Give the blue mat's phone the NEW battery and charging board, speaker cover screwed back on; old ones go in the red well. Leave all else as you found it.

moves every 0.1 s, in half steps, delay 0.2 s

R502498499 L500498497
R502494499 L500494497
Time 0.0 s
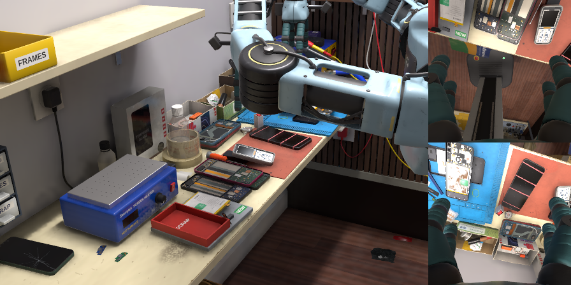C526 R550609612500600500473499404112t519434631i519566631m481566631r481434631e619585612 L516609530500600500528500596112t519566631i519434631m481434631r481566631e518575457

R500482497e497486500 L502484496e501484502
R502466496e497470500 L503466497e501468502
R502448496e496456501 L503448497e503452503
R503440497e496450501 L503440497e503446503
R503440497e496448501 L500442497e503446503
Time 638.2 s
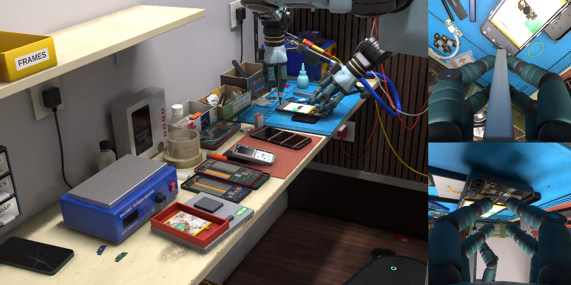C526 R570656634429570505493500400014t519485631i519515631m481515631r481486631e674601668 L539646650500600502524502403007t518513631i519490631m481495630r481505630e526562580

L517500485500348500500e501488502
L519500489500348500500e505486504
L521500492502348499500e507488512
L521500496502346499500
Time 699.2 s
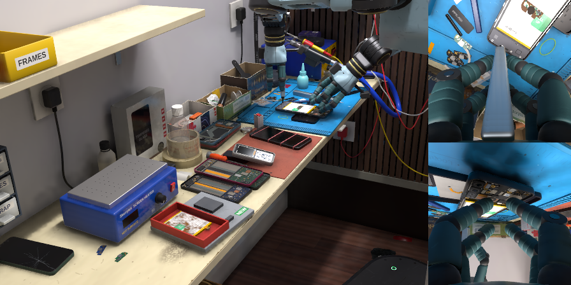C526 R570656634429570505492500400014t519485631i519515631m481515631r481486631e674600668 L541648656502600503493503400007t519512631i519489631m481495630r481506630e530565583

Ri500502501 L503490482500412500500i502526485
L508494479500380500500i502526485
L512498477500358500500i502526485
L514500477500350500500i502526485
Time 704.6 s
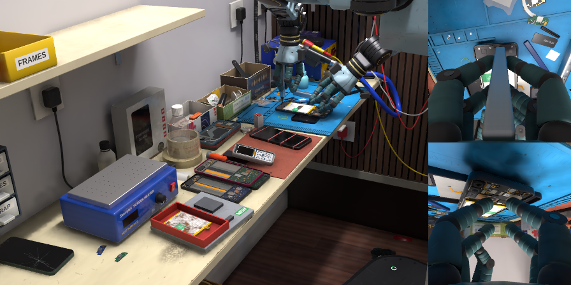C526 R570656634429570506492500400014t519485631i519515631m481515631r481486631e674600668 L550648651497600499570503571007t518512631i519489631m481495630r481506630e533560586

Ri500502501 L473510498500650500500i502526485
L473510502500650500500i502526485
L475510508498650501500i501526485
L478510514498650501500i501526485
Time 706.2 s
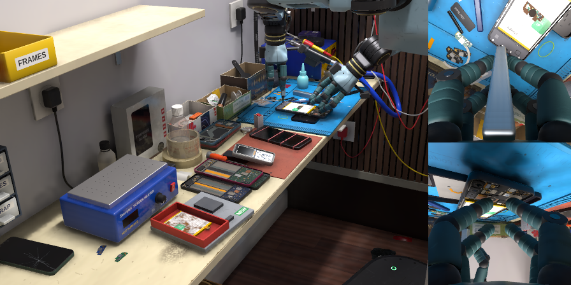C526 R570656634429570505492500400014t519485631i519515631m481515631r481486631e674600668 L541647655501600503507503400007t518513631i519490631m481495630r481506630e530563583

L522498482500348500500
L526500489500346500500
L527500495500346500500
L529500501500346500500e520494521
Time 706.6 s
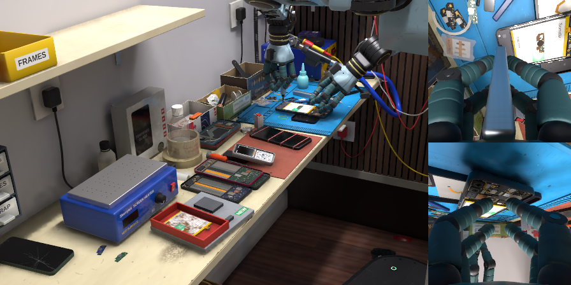C526 R570656634429570505492500400014t519485631i519515631m481515631r481486631e674600668 L543646651498600503576503435007t518513631i519490631m481495630r481506630e528561582

L530500507500348500500e524492520
L528500511502348499500
L527500517502348499500
L522500521502346499500
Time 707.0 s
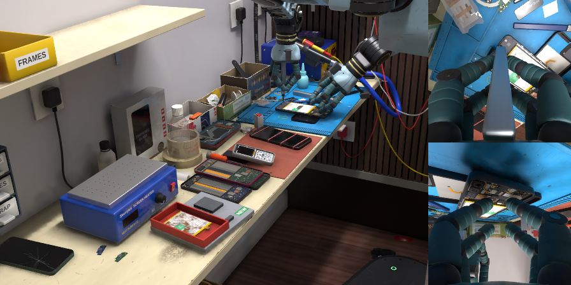C526 R570656634429570505492500400014t519485631i519515631m481515631r481486631e674600668 L548646651497600500598503517007t518513631i519490631m481495630r481506630e531560584

Rt501499501 L519500528500346500500
L514500531501346502500
L509500530501348502500
L503500531501348502500
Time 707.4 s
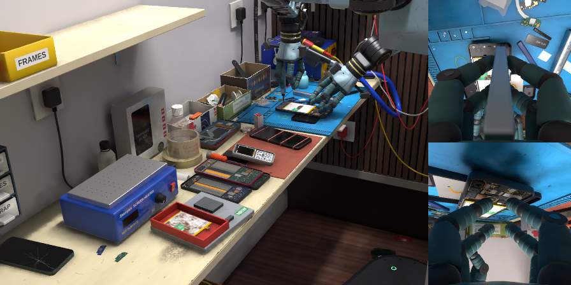C526 R570656634429570505492500400014t519485631i519515631m481515631r481486631e674600668 L552646654498600498550503587007t518513631i519490631m481495630r481506630e536560588

L494498529502348499500
Rt501498501 L489498528502346499500
L484498524502346499500
Ri500501501 L480500517501346502500
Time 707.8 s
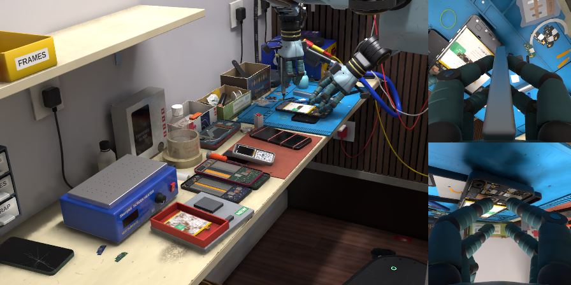C526 R570656634429570506492500400014t519485631i519515631m481515631r481486631e674600668 L553646660499600497465503594007t518513631i519490631m481495630r481506630e541562592

L478500511501348502500e508496505
L476500503501348502500e498490501
L472500496502348499500e489484497
L470500490502346499500e482484494
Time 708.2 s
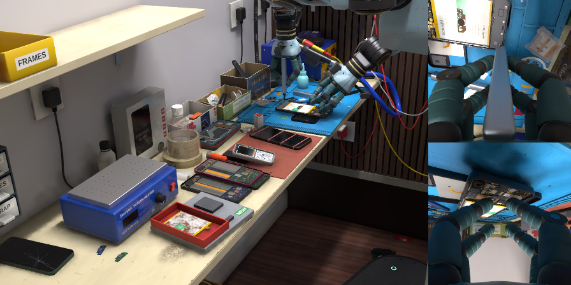C526 R570656634429570506492500400014t519485631i519515631m481515631r481486631e674600668 L551646663502600498405502532007t518513631i519490631m481495630r481506630e544564593

L477502488502372499500
L488506491500420500500
L495508496
Rt501498500 L499514498499490498500
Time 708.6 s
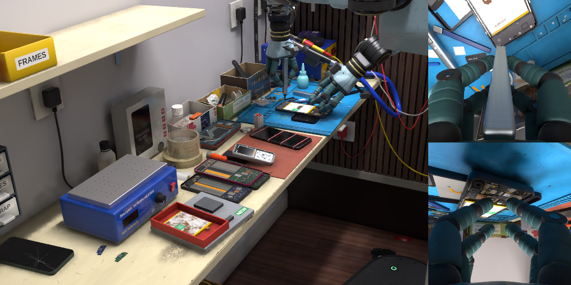C526 R570656634429570506492500400014t519485631i519515631m481515631r481486631e674600668 L546647663502600501413502450007t518513631i519490631m481495630r481506630e541561592

L499514498
hold
L499512498t501484493i500525486
hold
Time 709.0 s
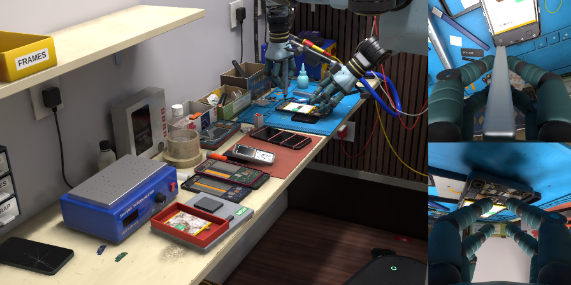C526 R570656634429570506492500400014t519485631i519515631m481515631r481486631e674600668 L546648663503600501422502437007t518513631i519490631m481495630r481506630e541561592

hold
L503512501500524500500
L509512504500552500500
Ri500503501 L518512506501590502500
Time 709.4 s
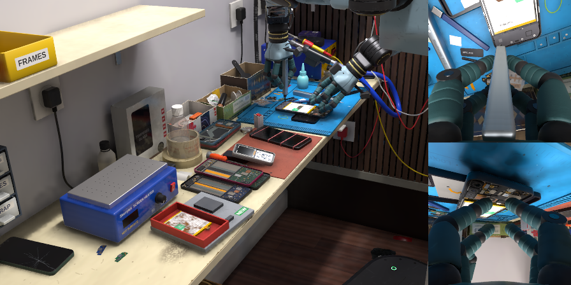C526 R570656634429570505492500400014t519484631i519514631m481515631r481486631e674600668 L545648663503600501423503437007t519513631i519490631m481495630r481506630e542562592

Rt501499501 L524512504501620502500
L527512502501638502500
L527512498500646500500
Rt501499501 L526512493500648500500
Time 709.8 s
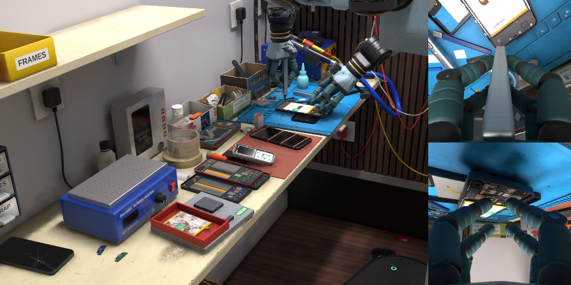C526 R570656634429570505492500400014t519485631i519515631m481515631r481486631e674600668 L548648664503600499404503473007t519513631i519490631m481495630r481506630e544564593

L524512485500650500500
L519512481500650500500
Ri500502502 L517510478500650500500
L510510475500650500500
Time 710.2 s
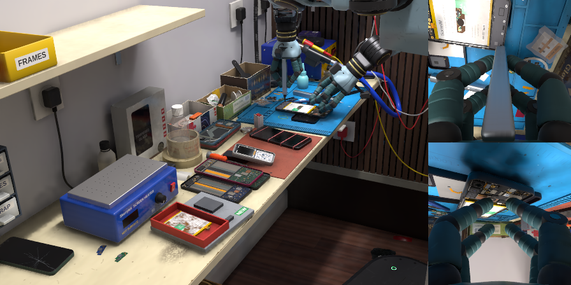C526 R570656634429570506492500400014t519485631i519515631m481515631r481486631e674600668 L552648663501600497415502552007t519513631i519490631m481495630r481506630e545565594

L505510474500650500500
L498510473499650498500
Ri500503501 L492510472499650498500
L486510473499650498500
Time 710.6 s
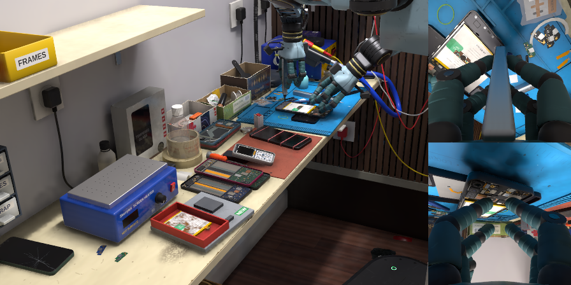C526 R570656634429570505492500400014t519485631i519515631m481515631r481486631e674600668 L555648659498600497483502598007t519512631i519489631m481495630r481506630e542563592

L481510476499650498500
L477510481499650498500
L475510485499650498500
L472510489499650498500
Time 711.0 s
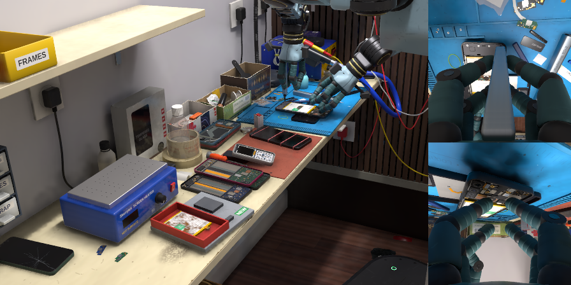C526 R570656634429570506492500400014t519485631i519515631m481515631r481486631e674600668 L553648655496600499562503578007t519512631i519490631m481495630r481506630e537562589

L471510494498650501500
L472510501498650501500
Ri500504501 L473510505498650501500
Rt501499500 L474510511498650501500
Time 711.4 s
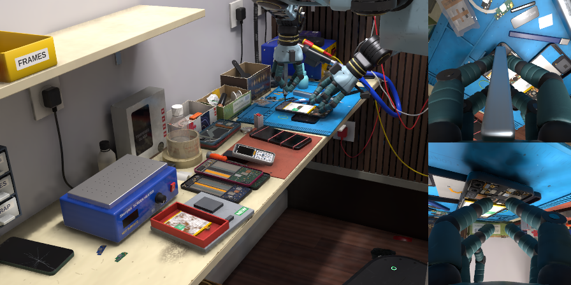C526 R570656634429570506492500400014t519485631i519515631m481515631r481486631e674600668 L549648653497600502600502505007t519513631i519490631m481495630r481506630e532562585

L477510516498648501500
L482510520498648501500
L486510523498646501500
L491510520501626502500
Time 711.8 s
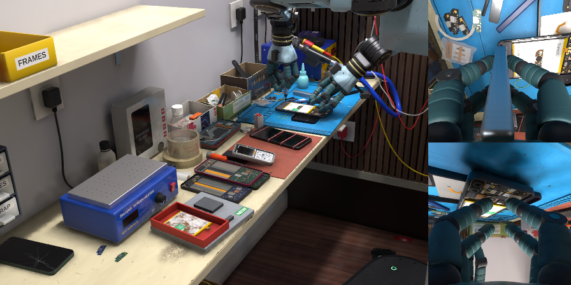C526 R570656634429570506492500400014t519485631i519515631m481515631r481486631e674600668 L545648655500600503570503428007t519513631i519490631m481495630r481506630e531564584

L496510516501600502500
L497502511501562502500e507520500
L499496505501528502500e501520497
L499492498501488502500
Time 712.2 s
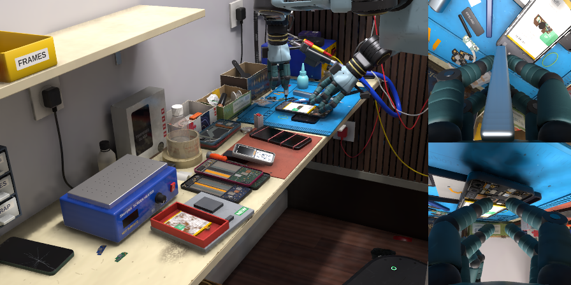C526 R570656634429570506492500400014t519485631i519515631m481515631r481486631e674600668 L543648659502600502504502400007t519513631i519490631m481495630r481506630e534567586

L499490491501452502500
L501490483501410502500
L505494478500378500500
L509498476500358500500
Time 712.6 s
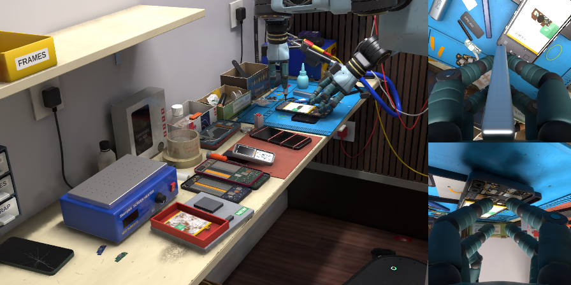C526 R570656634429570505492500400014t519485631i519515631m481515631r481486631e674600668 L543647659502600503501503400007t519513631i519490631m481495630r481506630e533569585

L516498476500350500500
L519500481500348500500
L524500485500346500500
L526502493500346500500
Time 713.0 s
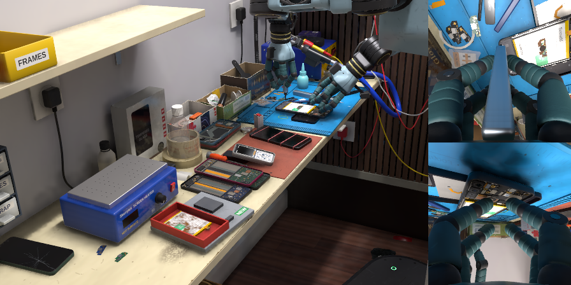C526 R570656634429570505492500400014t519485631i519515631m481515631r481486631e674600668 L544646655499600503568503427007t519513631i519490631m481495630r481506630e530567583

L528502497500346500500
Rt501499501i500503502 L527502502502346499500
L525502506502348499500t499484492i501524487
L522500513502348499500
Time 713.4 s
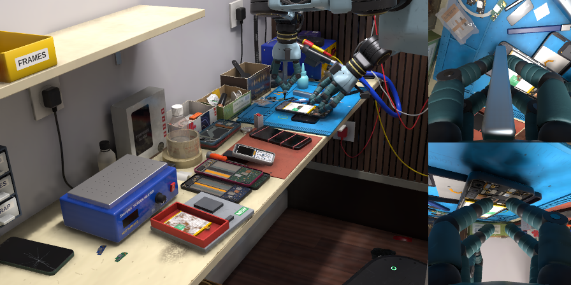C526 R570656634429570505492500400014t519485631i519515631m481515631r481486631e674600668 L549646653497600501600503506007t519513631i519490631m481495630r481506630e531567584

L517500520500348500500
L514500522500346500500
L507500524500346500500
L504500526501346502500
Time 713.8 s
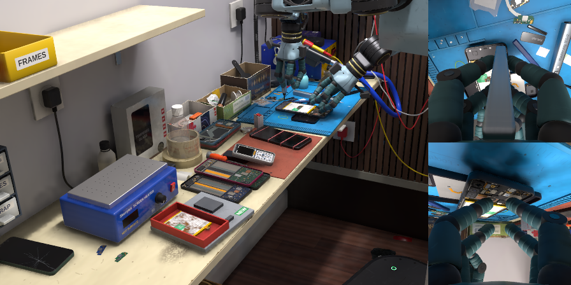C526 R570656634429570505492500400014t519485631i519515631m481515631r481486631e674600668 L553646655497600499559502581007t518513631i519490631m481495630r481506630e534569586

L497498525501348502500
L491498524501348502500
L485500521500348500500
Rt501498501 L483500518502346499500
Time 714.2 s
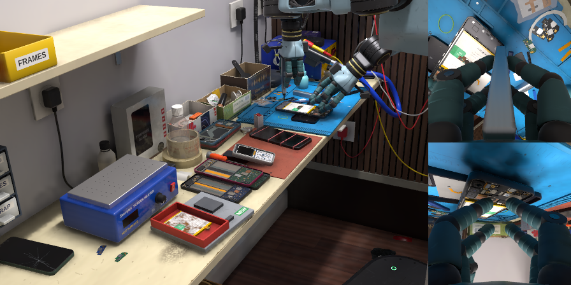C526 R570656634429570505492500400014t519485631i519515631m481515631r481486631e674600668 L554647659499600497475503597007t518513631i519490631m481495630r481506630e540570590

L478500514503346501500
L476498507503346501500
L473500502500348500500
Ri500503501 L472498496500348500500
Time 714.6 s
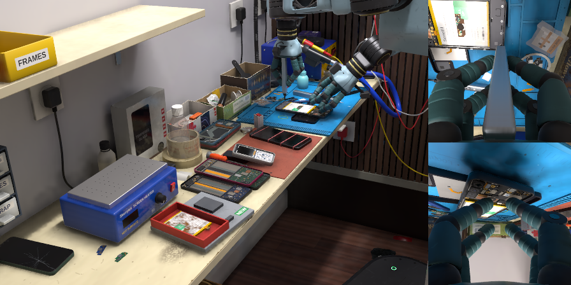C526 R570656634429570505492500400014t519485631i519515631m481515631r481486631e674600668 L552647663501600498410502543007t518513631i519490631m481495630r481506630e542571591

L473500491500356500500
L482502490500396500500
L491506494500442500500
L495512496
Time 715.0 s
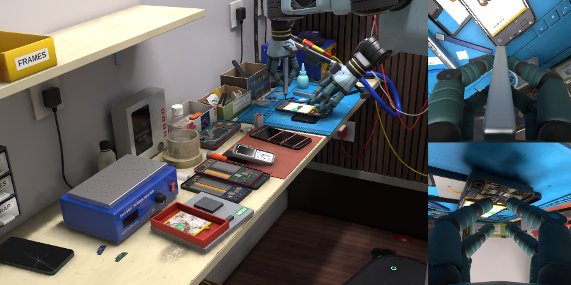C526 R570656634429570505492500400014t519485631i519515631m481515631r481486631e674600668 L547646664502600499409502459007t518513631i519490631m481495630r481506630e540571590

L499516498
Rt501498500 L499512498
hold
hold
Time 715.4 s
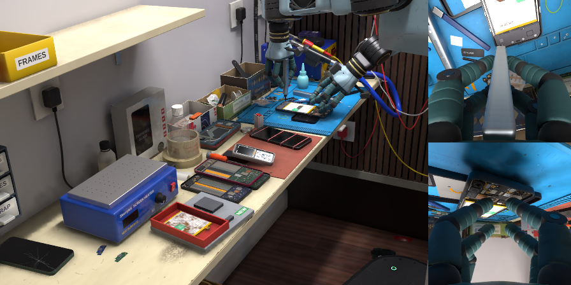C526 R570656634429570506492500400014t519485631i519515631m481515631r481486631e674600668 L546648663502600500422502437007t518513630i519490631m481495630r481506630e540572589

hold
L503510501500524500500
L507512503500552500500
L514512503500590500500
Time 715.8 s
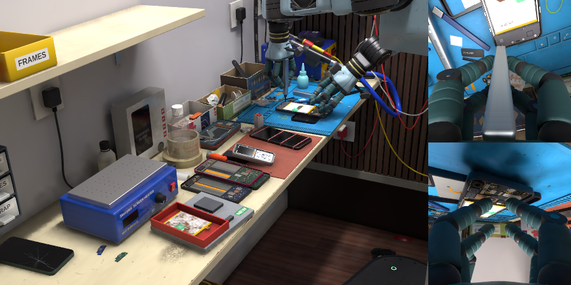C526 R570656634429570505492500400014t519485631i519515631m481515631r481486631e674600668 L546648663502600500423502437007t518513630i519490631m481495630r481506630e540572589

Rt501499501 L519512505500618500500
L524512502500638500500
L527512498501646502500
L525512492501650502500
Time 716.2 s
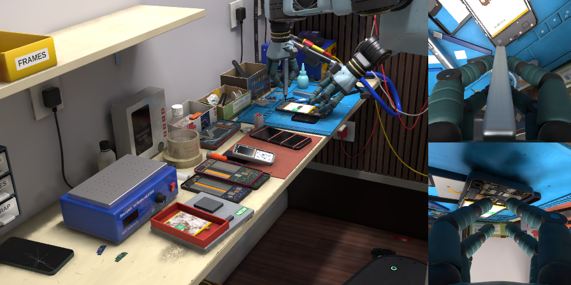C526 R570656634429570505492500400014t519485631i519515631m481515631r481486631e674600668 L548648664503600498404502473007t518512630i519489631m481495630r481506630e543572591

L522510486502650499500
L519510481500650500500
L514510477500650500500
L509510473500650500500
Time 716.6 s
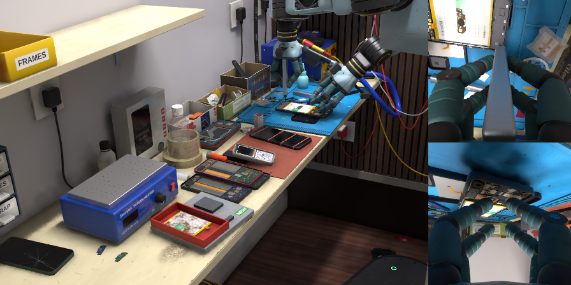C526 R570656634429570506492500400014t519485631i519515631m481515631r481486631e674600668 L553648663500600497415502553007t518512630i519489631m481495630r481506630e544572592

L503510470501650497500
Ri500504502 L497510472501650497500
L492510472499650498500t501485493i499525486
L487510475499650498500i499525486
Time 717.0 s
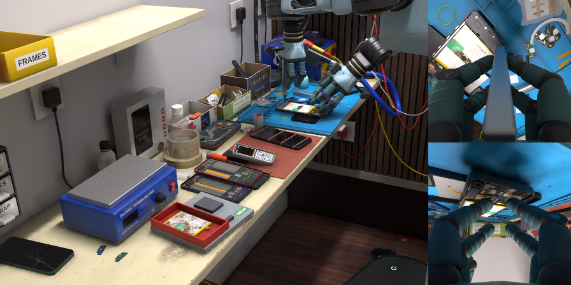C526 R570656634429570506492500400014t519485631i519515631m481515631r481486631e674600668 L555648659497600497483502599007t518512630i519489631m481495630r481506630e540571589

L484510477499650498500i499525486
L479510480499650498500i499525486
L475510485499650498500i499525486
L472510489500648500500i499525486
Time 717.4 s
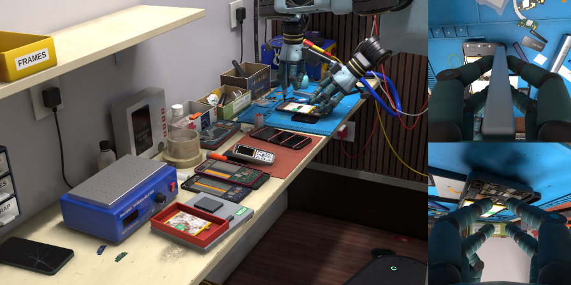C526 R570656634429570506492500400014t519485631i519515631m481515631r481486631e674600668 L553648655497600500563502578007t519512630i519489631m481495630r481506630e535570586

L473510493500648500500i499525486
L472510501498650501500i499525486
L472510508497650499500i499525486
L473510514497650499500i499525486
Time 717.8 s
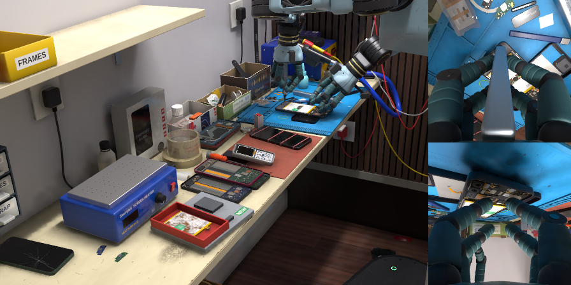C526 R570656634429570506492500400014t519485631i519515631m481515631r481486631e674600668 L549648653497600503600503505007t519512630i519489631m481495630r481506630e531569583

L477510516498650501500i499525486
L482510520500650500500i499525486
L486510523500646500500i499525486
L492510521498626501500i499525486
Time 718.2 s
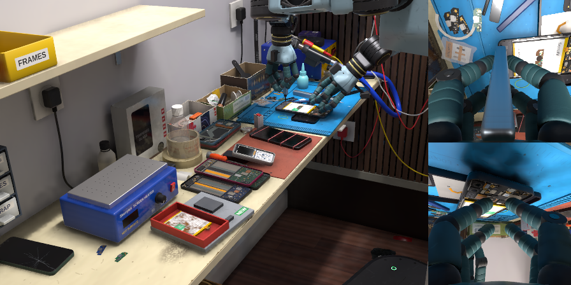C526 R570656634429570506492500400014t519485631i519515631m481515631r481486631e674600668 L544648655500600503570502429007t519513630i519490631m481495630r481506630e531569583

Rt501499501i500505502 L498508515499596503500i499525486
L501502509499558503500i499525486
L500496504501526502500i499525486
L500492496501488502500
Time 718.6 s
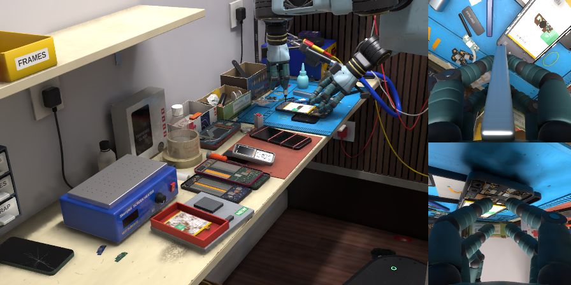C526 R570656634429570506492500400014t519485631i519515631m481515631r481486631e674600668 L543648659502600502504502400007t519513630i519490631m481495630r481506630e534570585

L501490490501452502500
Ri500504501 L502490480501410502500
L504494476500378500500
L509498476500358500500
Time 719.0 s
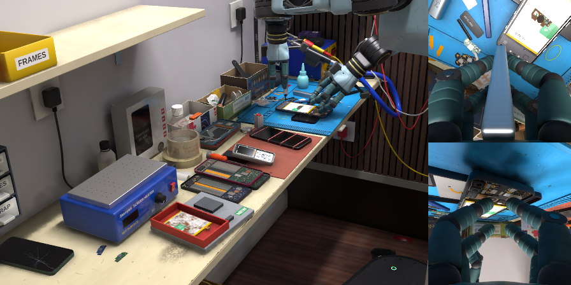C526 R570656634429570505492500400014t519486631i519515631m481515631r481486631e674600668 L543647659502600502503502400007t519513630i519490631m481495630r481506630e533569585

L517502478502350499500
Rt501498500 L522500482500348500500
L524500485502346499500
L527500491500346500500
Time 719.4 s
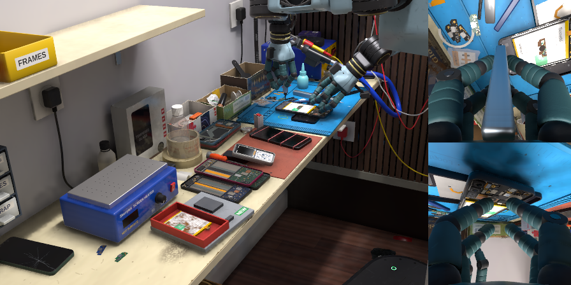C526 R570656634429570506492500400014t519486631i519516631m481515631r481486631e674600668 L544646655499600503569503428007t519513630i519490631m481495630r481506630e530568582

L528500497500346500500
L528500504500346500500e518500515
Ri500504502 L527500509502346499500e521500520
L522500513502348499500
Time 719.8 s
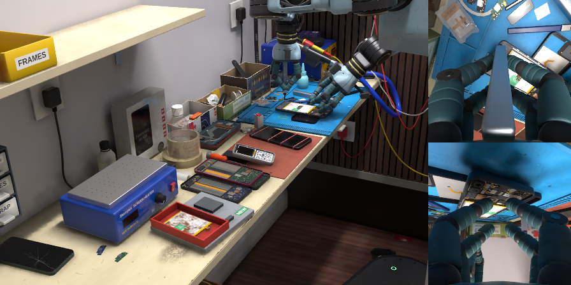C526 R570656634429570506492500400014t519485631i519515631m481515631r481486631e674600668 L549646653497600502600503508007t519513630i519490631m481495630r481506630e531568583

L518498517502348499500
L514500522500348500500
Rt501498501 L507500524500346500500
L504500526501346502500
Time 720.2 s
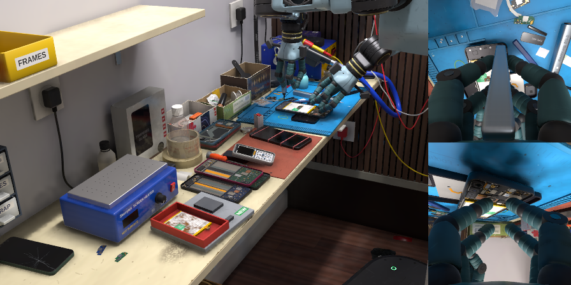C526 R570656634429570505492500400014t519485631i519515631m481515631r481486631e674600668 L553646655497600500558502581007t519513630i519490631m481495630r481506630e534569586

L497500525501346502500
L491500524501348502500
L485500521500348500500
L480498517502348499500
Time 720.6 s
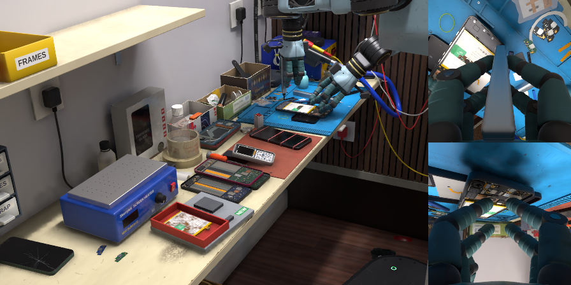C526 R570656634429570505492500400014t519485631i519515631m481515631r481486631e674600668 L554646659498600497474502596007t519513630i519490631m481495630r481506630e539570589

L475498513503346501500
L472498508503346501500
L472500503500346500500
L472500496500348500500
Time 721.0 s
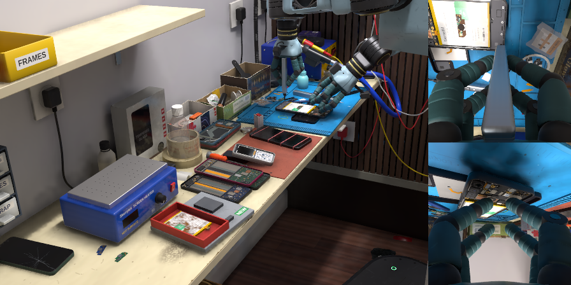C526 R570656634429570505492500400014t519485631i519515631m481515631r481486631e674600668 L552646663501600497409502542007t519513630i519490631m481495630r481506630e542571591

Rt501498501 L474500492500356500500
Rt501498502 L480504491500396500500
L490508495
L495514496
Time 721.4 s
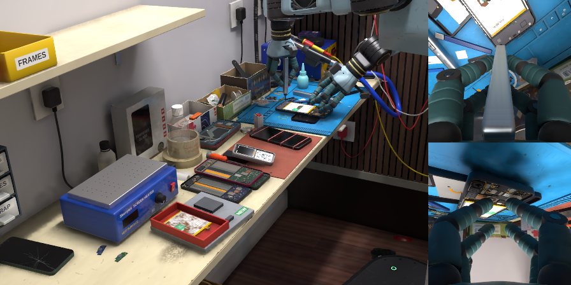C526 R570656634429570505492500400014t519485631i519515631m481515631r481486631e674600668 L547646664502600499410502457007t519513630i519490631m481495630r481506630e540571590

Ri500503502 L499516498500494500500
hold
hold
L499510498
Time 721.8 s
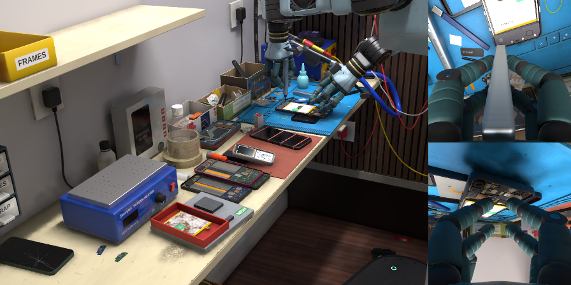C526 R570656634429570506492500400014t519486632i519515631m481515631r481486631e674600668 L546648663503600500423502436007t519513630i519490631m481495630r481506630e540572589

R500514500t501497500
hold
Ri500504501
L502510499502514499500
L504510502500536500500
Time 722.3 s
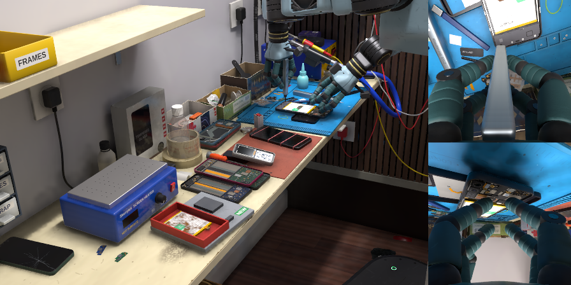C526 R570656634429570505492500400014t519484631i519514631m481515631r481486631e674600668 L546648663503600499424502436007t519513630i519490631m481495630r481506630e540572589

L510510505500570500500
L519510507501604502500
Rt501499500 L525510506501630502500
Ri500505501 L528510499501644502500
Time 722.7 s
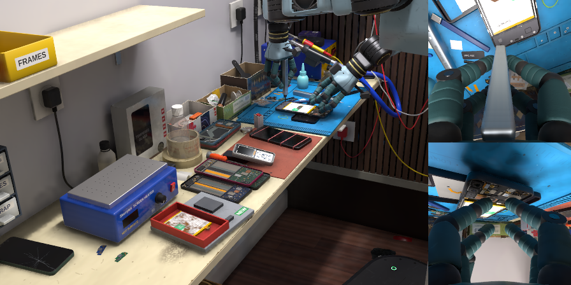C526 R570656634429570505492500400014t519484631i519514631m481515631r481486631e674600668 L546648664503600499414502449007t519513630i519490631m481495630r481506630e542573590

L527510495500648500500
L526510489500650500500
Rt501499501 L523512484500650500500
L519510477502650499500
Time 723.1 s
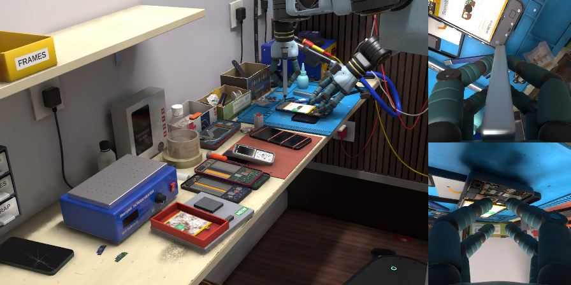C526 R570656634429570505492500400014t519485631i519515631m481515631r481486631e674600668 L551648664501600497402502522007t519513630i519490631m481495630r481506630e544573592

L514510473502650499500
Ri500504502 L507510470501650497500
L502510468499650498500
Rt501498501 L497510469499650498500
